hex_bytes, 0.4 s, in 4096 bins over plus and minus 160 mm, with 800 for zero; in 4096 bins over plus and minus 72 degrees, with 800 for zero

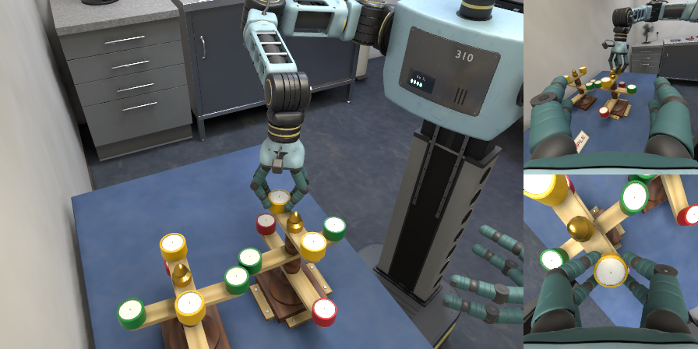R 30 576 603, -5 98 -21, -99 -1 16, 25, tips 20 -20 129, 19 21 130, -19 23 131, -19 -23 130. L 290 476 362, -78 7 63, 63 13 77, 112, tips 19 66 131, 19 -66 131, -19 -66 131, -19 66 131. Base. Camera 808, -1 65 76, 100 1 0

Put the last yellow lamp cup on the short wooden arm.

8088018088008008008817F574681F8008A381280088A804800762811800800800800800800000800800800800800800800800800800800800800800800
